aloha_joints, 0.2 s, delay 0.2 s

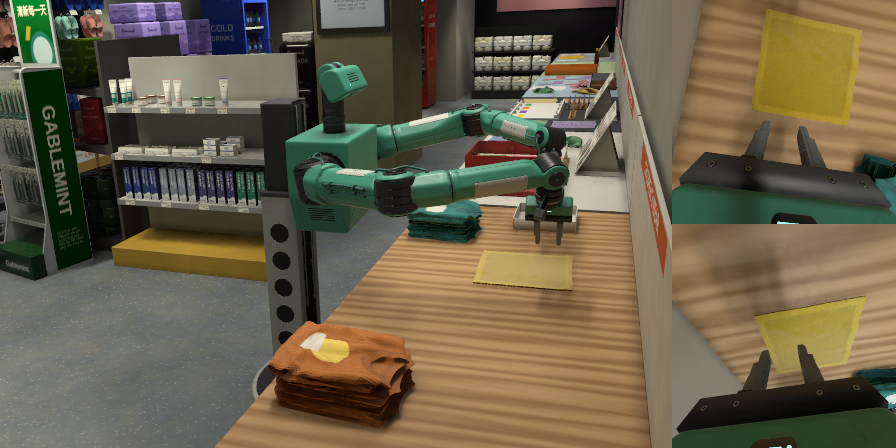R joints 99 42 -94 68 -67 85 -63, 724 -288 143, 1 34 -94, -100 1 -1, 40. L joints 103 16 -101 68 -62 72 -42, 707 -6 142, 0 -35 -94, -100 1 0, 40. Torso joints 504. Base. Camera 765 -2019 727, -32 90 -30, 95 32 -5
[1.801, 0.276, -1.767, 1.185, -1.087, 1.260, -0.737, 0.36, 1.729, 0.735, -1.638, 1.193, -1.169, 1.482, -1.107, 0.36, 0.504, 0.000, 0.000, 0.000]

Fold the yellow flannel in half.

[1.840, 0.355, -1.756, 1.358, -1.092, 1.238, -0.643, 0.36, 1.761, 0.799, -1.623, 1.306, -1.160, 1.500, -1.046, 0.36, 0.504, 0.000, 0.000, 0.000]
